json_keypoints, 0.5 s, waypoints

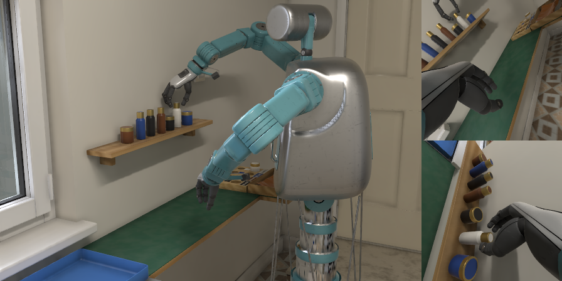R 545 -155 404, 24 -29 -93, 76 65 0, 38, tips 15 20 124, 21 73 125, 4 74 125. L 344 199 143, 15 -21 -97, -56 79 -26, 26, tips 15 -27 124, 21 -67 125, 4 -68 125. Base. Camera -33 1699 678, 23 -95 -21, -97 -23 -1
{"right": {"points": [516.1, -121.0, 515.5, 522.9, -174.2, 404.3, 567.2, -136.6, 404.2], "thumb": [15.0, 20.4, 123.9], "index": [21.1, 73.5, 125.3], "middle": [4.2, 73.5, 125.3]}, "left": {"points": [325.6, 223.9, 258.5, 330.8, 216.9, 136.7, 356.6, 180.8, 148.5], "thumb": [15.2, -26.5, 123.8], "index": [20.8, -67.1, 125.0], "middle": [4.3, -67.7, 125.3]}, "base": [0.0, 0.0, 0.000]}

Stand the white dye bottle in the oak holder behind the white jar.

{"right": {"points": [516.1, -121.0, 509.9, 523.3, -174.0, 398.7, 566.9, -136.8, 398.6], "thumb": [15.1, 21.8, 123.9], "index": [21.1, 71.5, 125.2], "middle": [4.2, 71.5, 125.3]}, "left": {"points": [325.6, 223.7, 258.4, 330.7, 216.9, 136.5, 356.7, 180.5, 148.4], "thumb": [15.1, -26.4, 123.9], "index": [20.8, -67.4, 125.3], "middle": [4.3, -67.2, 125.3]}, "base": [-0.1, -0.2, 0.000]}
